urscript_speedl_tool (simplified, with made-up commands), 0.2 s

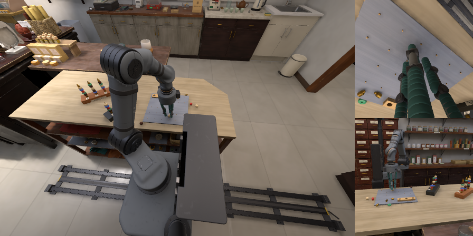R -56 618 485, 0 100 1, -27 1 -96, 31. Camera 661, 0 81 59, 100 0 0

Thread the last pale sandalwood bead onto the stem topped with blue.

speedl(in_tool([-0.002, -0.002, 0.048, 0.00, 0.00, 0.00]), a=5)
rq_move(193)
